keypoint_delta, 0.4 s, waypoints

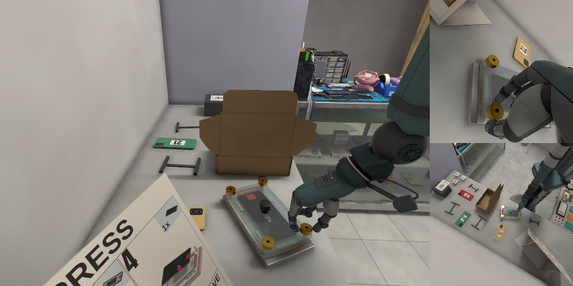R 198 400 355, 0 100 0, -99 0 15, 15, tips 12 26 124, 19 69 125, 7 44 71. Base. Camera 452, 0 49 87, 100 -1 0

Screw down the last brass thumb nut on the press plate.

R501500501483499501513499496t492515500i508485498m500500500 B500500500
